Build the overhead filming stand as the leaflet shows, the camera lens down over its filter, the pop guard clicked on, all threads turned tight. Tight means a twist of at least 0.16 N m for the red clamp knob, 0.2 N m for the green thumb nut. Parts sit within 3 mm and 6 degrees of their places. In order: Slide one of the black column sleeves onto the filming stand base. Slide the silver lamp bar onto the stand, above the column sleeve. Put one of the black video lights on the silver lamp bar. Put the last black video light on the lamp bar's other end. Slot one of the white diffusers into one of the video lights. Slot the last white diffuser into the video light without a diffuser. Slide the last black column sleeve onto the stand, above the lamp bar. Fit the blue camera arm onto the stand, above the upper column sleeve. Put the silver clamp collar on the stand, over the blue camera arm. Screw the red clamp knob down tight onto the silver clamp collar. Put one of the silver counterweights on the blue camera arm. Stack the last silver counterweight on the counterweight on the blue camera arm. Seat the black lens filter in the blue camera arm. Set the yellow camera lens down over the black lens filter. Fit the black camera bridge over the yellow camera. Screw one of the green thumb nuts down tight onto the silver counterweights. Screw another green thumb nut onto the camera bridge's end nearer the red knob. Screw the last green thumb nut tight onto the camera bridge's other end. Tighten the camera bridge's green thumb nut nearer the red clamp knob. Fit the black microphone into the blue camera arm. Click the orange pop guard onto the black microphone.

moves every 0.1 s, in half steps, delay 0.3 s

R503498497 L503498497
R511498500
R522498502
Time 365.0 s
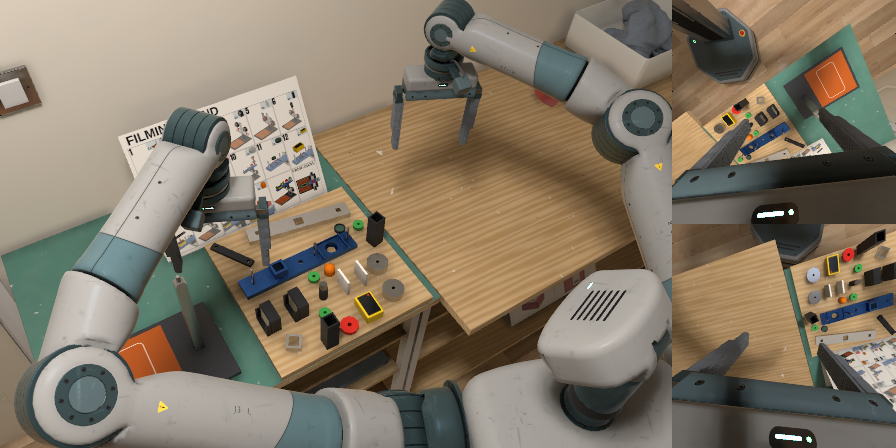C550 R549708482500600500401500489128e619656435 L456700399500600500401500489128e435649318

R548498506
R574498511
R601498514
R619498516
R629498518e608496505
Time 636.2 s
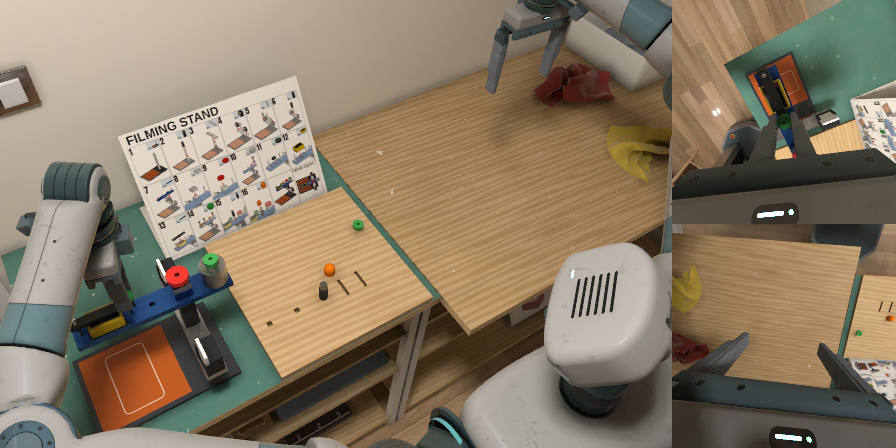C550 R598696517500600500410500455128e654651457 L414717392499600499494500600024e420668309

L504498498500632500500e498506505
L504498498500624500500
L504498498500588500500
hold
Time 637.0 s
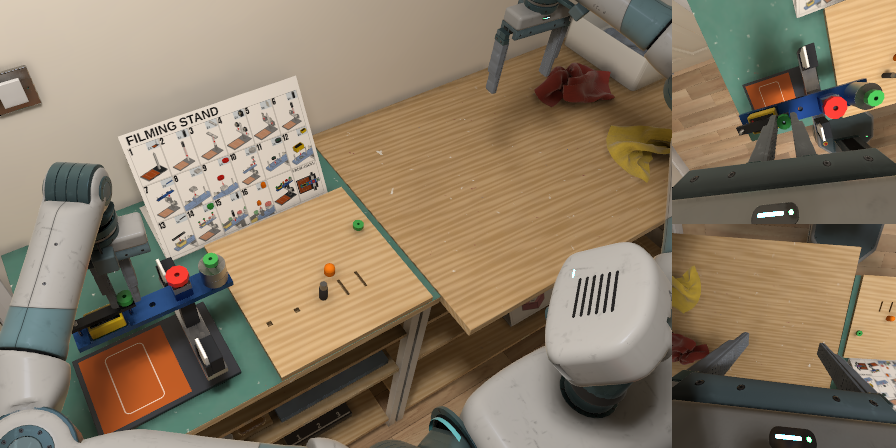C550 R598696517500600500410500455128e654651457 L414717392499600500594500535024e419670309

L502498499500480500500
L502498499500442500500e502492506
L504498498500402500500
L503496497500374500500
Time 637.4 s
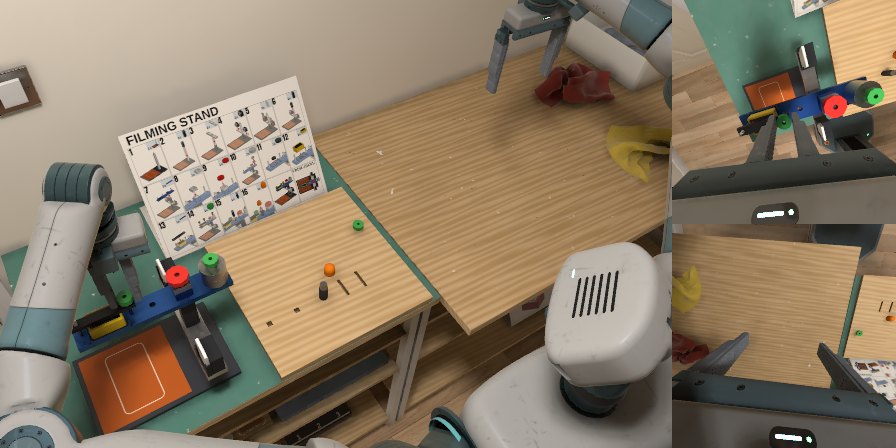C550 R598696517500600500411500455128e654651457 L414717392500600500592500539035e419670309

L503498497500364500500e502490506
L501498497500362500500
L502498499500362500500
L502498499498360501500e503488507
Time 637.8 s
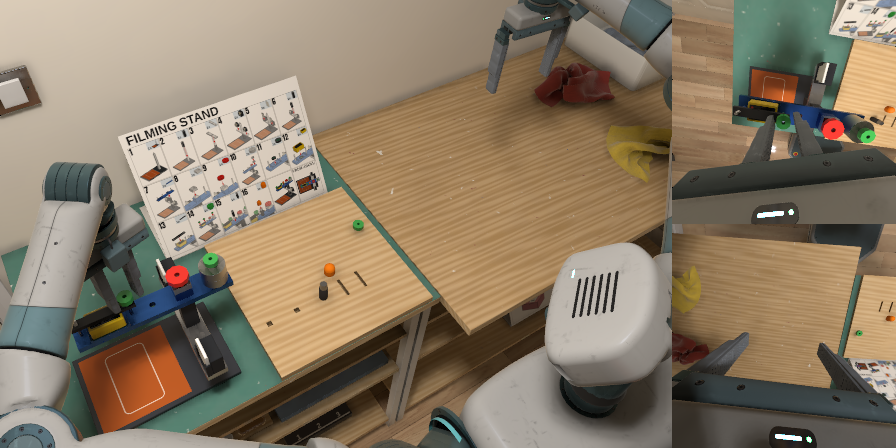C550 R598696517500600500410500455128e654651457 L414717392500600500549500587035e419669309

L502498499498360501500
L502496499500360500500e504484505
L503498497500362500500
L503498497500362500500
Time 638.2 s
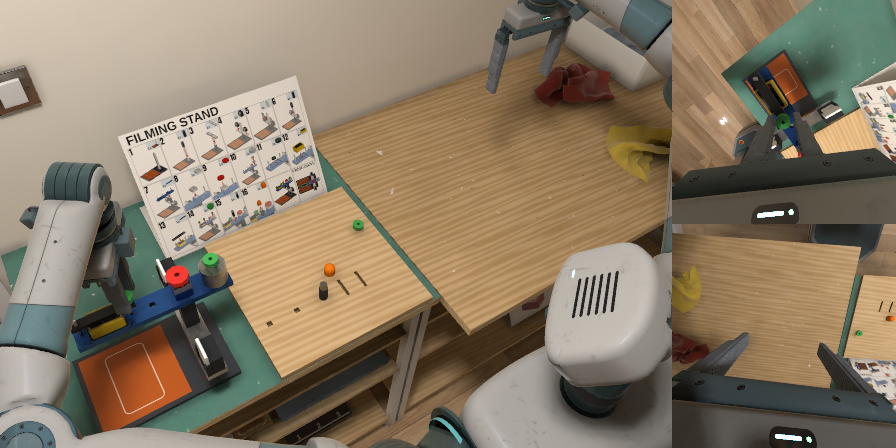C550 R598695517500600500411500455128e654651457 L414717392500600499469501595035e420667309

L501498497500362500500e503490503
L502498499500360500500
L502496499500360500500
L504498498500360500500e504486505
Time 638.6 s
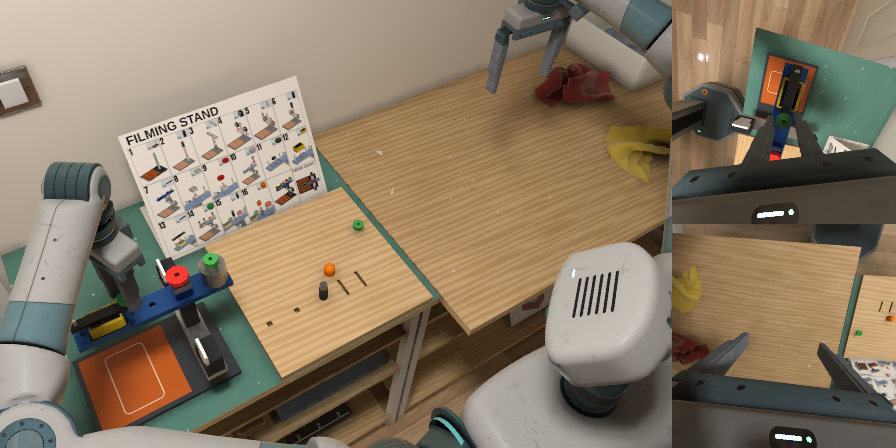C550 R598696517500600500410500455128e654651457 L414717392500600500409501541035e420666308

L502498499500362500500
L502498499500362500500
L502498499500362500500e504486505
L502496499500362500500
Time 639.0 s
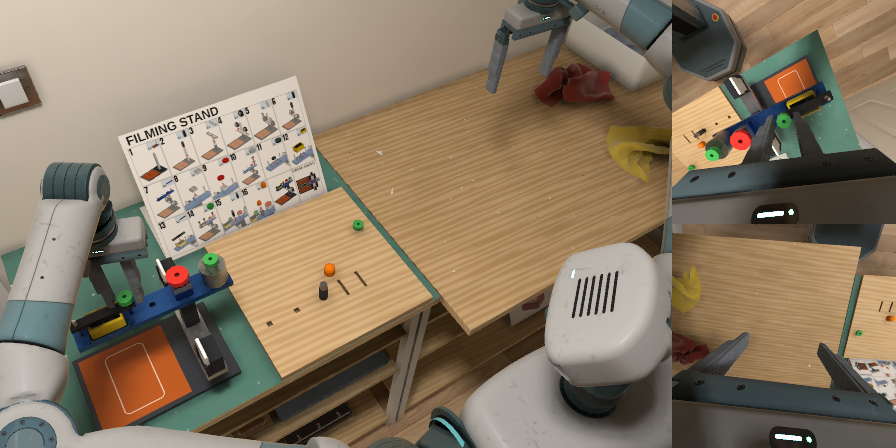C550 R598696517500600500411500455128e654651457 L414717392501600500409501459035e421664308

L502496499500360500500
L504498498500360500500e504486505
L503498497500360500500
L501498497500362500500
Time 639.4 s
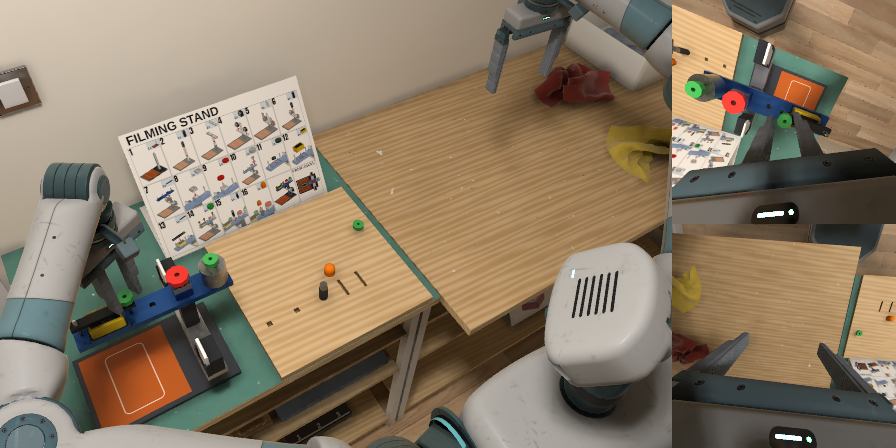C550 R598696517500600500411500455128e654651457 L414717392500600500469500405035e421662307

L501498497500362500500e506484504
L502498499500362500500
L502498499500368500500
L502498499500406500500
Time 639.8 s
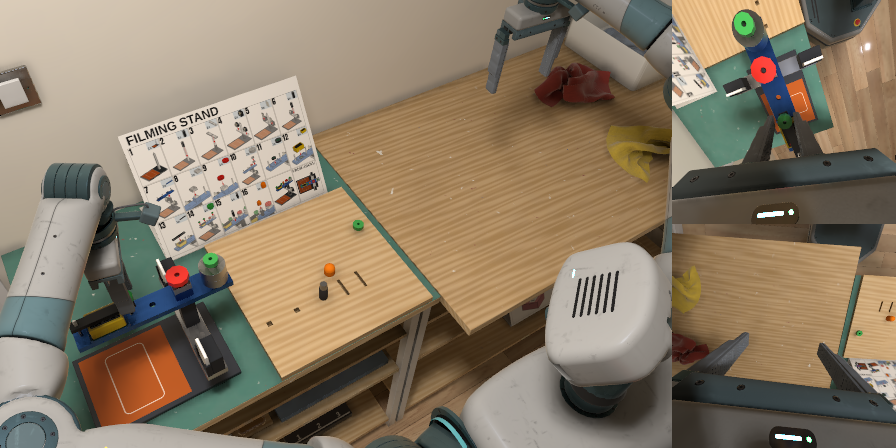C550 R598696517500600500410500455128e654651457 L414717392500600500550500413035e422660307

hold
hold
L503498497500498500465
hold
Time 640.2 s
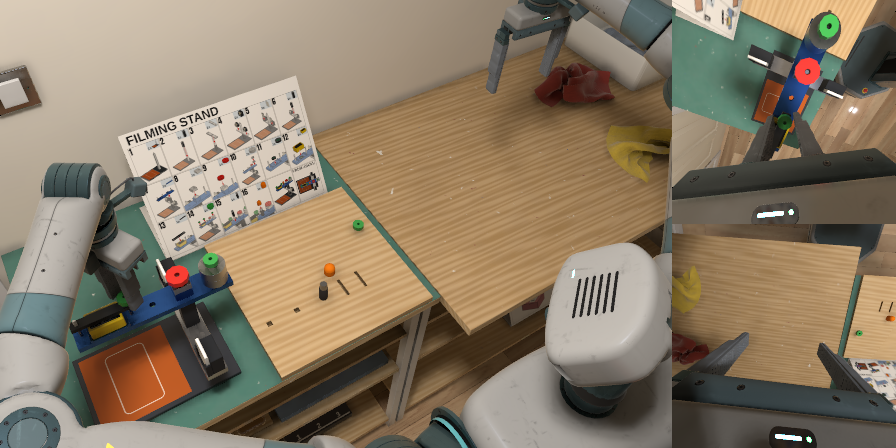C550 R598696517500600500410500455128e654651457 L414717392500600500590500457035e423658307

hold
hold
L502496499500508500500e503492507
L502496499500544500500e501496508
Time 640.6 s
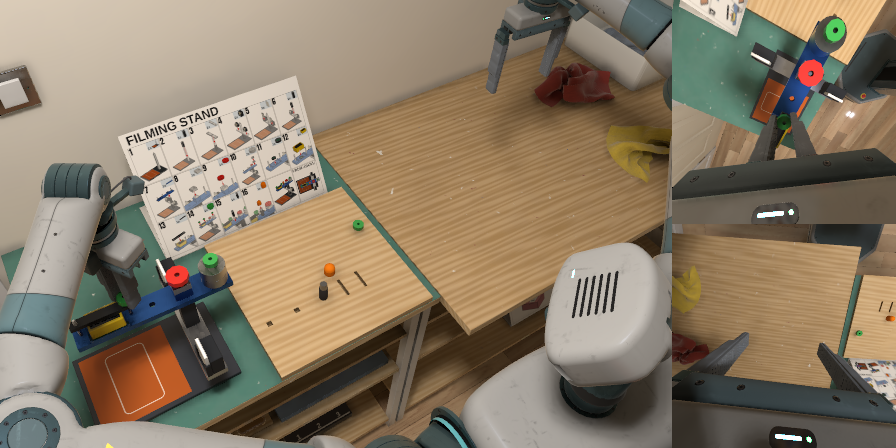C550 R598696517500600500411500455128e654651457 L414717392500600500591500458024e423659307

L502496499500584500500
L502496499500616500500
L501498497500626500500e496512506
L501498497500630500500
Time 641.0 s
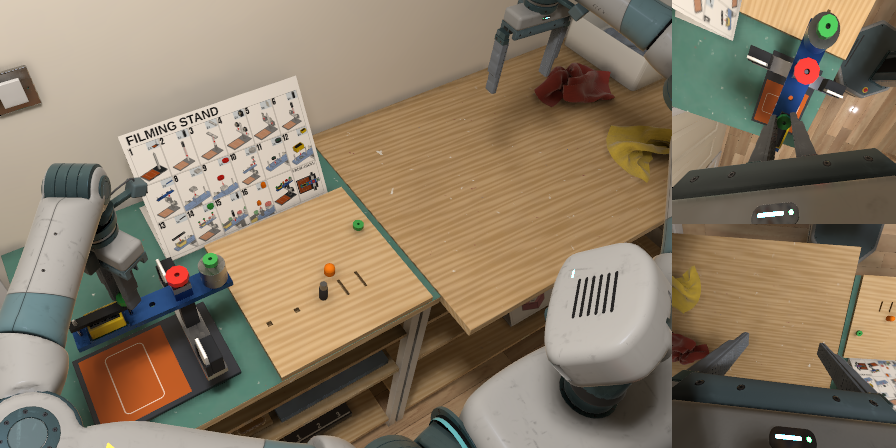C550 R598696517500600500411500455128e654651457 L414717392500600500580500439024e423658307

L501498497500630500500
L501498497500630500500e497510508
L501498497500630500500
L501498497500632500500
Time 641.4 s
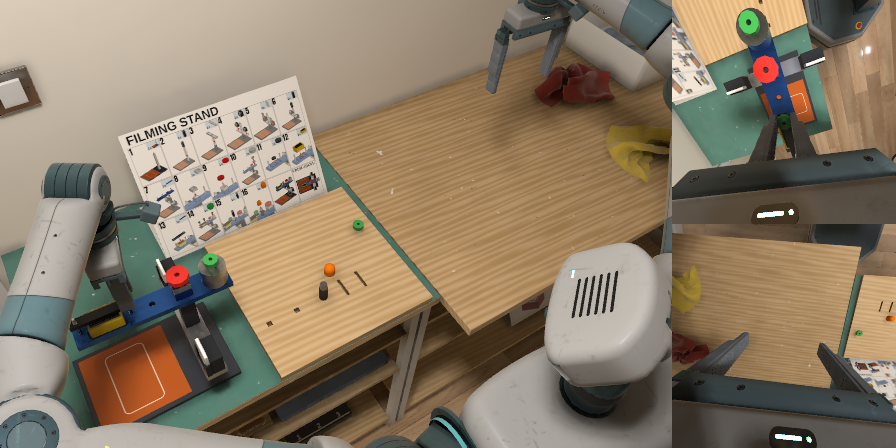C550 R598696517500600500410500455128e654651457 L415717392500600500515500401024e422661307

L501498497500632500500e497508508
L502498499500632500500
L502496499500630500500
L504498498500630500500e498508510
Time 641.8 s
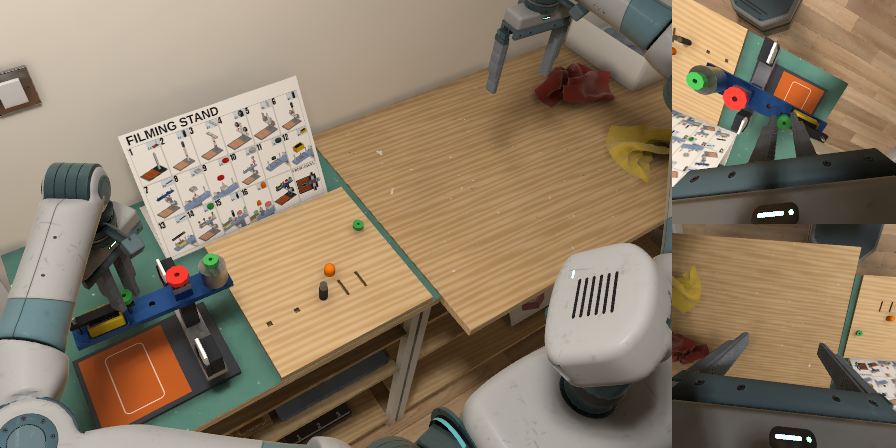C550 R598696517500600500411500455128e654651457 L414717392500600500441500420024e421663308

L504496498500630500500
L504498498499632498500
L504498500499632498500e498508510
L504498500499632498500
